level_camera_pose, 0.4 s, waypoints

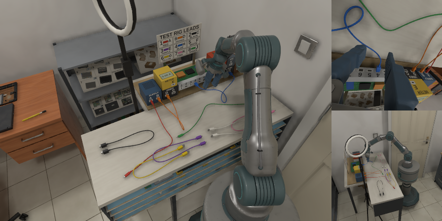R 181 765 890, -28 96 1, -86 -25 -44, 50. Base. Camera 873, -4 73 68, 100 6 0
R545691472472596501414475456050 B500500500

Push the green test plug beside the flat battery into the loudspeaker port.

R557691450500600500411500454050
